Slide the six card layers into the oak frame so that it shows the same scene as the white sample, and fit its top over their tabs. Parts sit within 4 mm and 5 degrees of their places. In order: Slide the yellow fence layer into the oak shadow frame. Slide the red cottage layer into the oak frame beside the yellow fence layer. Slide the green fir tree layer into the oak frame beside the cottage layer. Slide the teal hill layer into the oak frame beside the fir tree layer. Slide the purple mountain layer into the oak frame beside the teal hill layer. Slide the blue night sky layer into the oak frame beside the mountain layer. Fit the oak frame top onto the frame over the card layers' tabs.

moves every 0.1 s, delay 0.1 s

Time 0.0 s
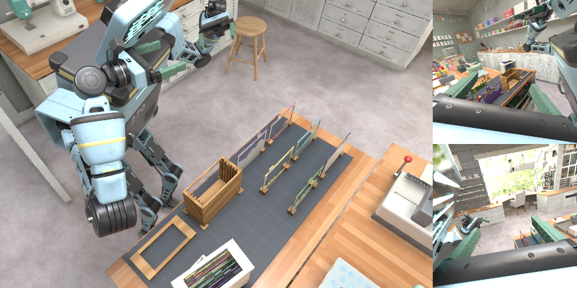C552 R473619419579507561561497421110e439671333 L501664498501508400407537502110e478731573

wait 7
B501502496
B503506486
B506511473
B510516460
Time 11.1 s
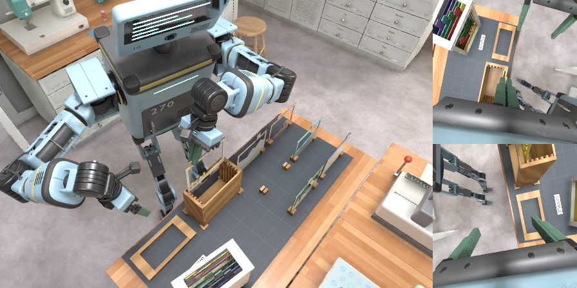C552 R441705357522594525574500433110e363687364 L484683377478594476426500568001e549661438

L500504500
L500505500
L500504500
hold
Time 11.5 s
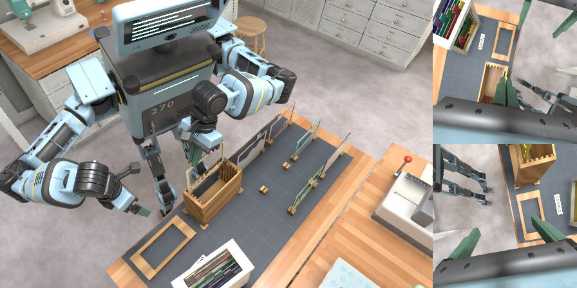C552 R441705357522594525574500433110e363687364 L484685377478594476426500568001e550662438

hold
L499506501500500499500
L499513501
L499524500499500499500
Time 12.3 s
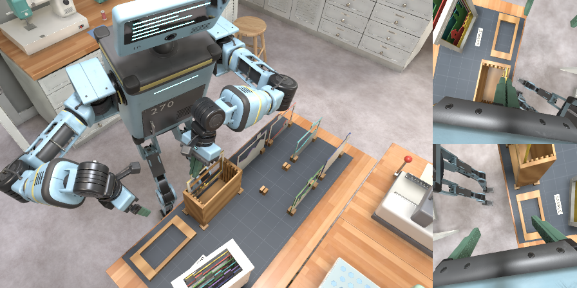C552 R441705357522594525574500433110e363687364 L484702378479595475426502568001e552670439

L500528500
L500519500
L500512500
L500507500
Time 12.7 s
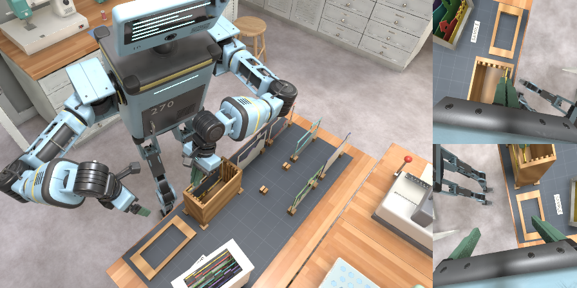C552 R441705357522594525574500433110e363687364 L484713378479594475427502568001e553677440

L501503500501500499514
hold
L500501500500500500500
hold
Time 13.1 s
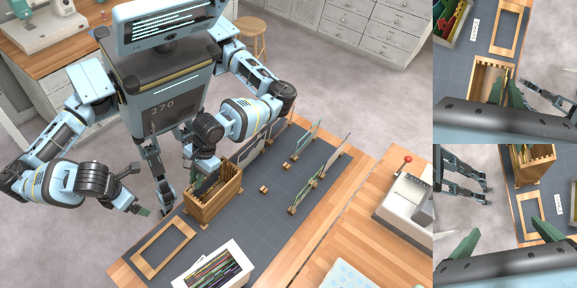C552 R441705357522594525574500433110e363687364 L484714378480595475427502568015e553678440

hold
hold
L502494501
L505487505
L513482514
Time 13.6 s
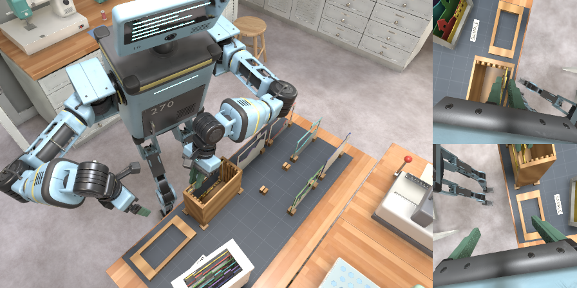C552 R441705357522594525574500433110e363687364 L484713378479595475427502568015e553678440

L522481523
L531487532
L537495537501500499503
L539500539
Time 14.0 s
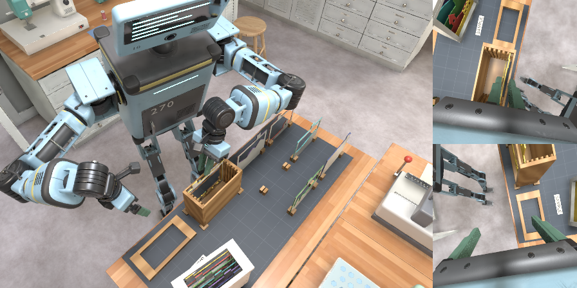C552 R441705357522594525574500433110e363687364 L493706387479595475427502568015e563675447

L539500539
L539501540
L539502540
L539501539
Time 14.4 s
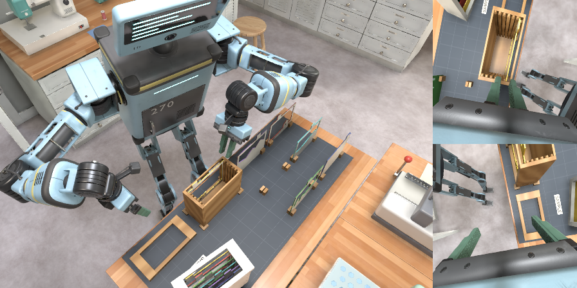C552 R441705357522594525574500433110e363687364 L510706404480595475426502568018e577677465

L539501539501500500503
L539501539
L539501539501500499503e513499558
L539501539e509498561
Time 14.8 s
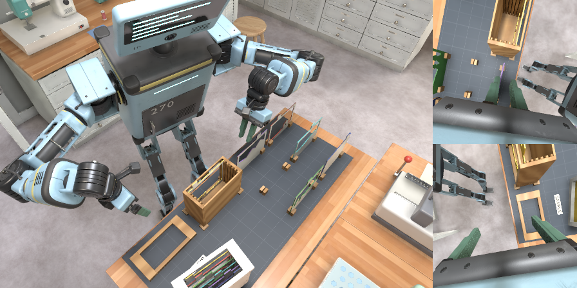C552 R441705357522594525574500433110e363687364 L527706421480595476426502568021e587680489

L539501539e503497561
L539501539e498495562
L538501539
L536501537501500500500
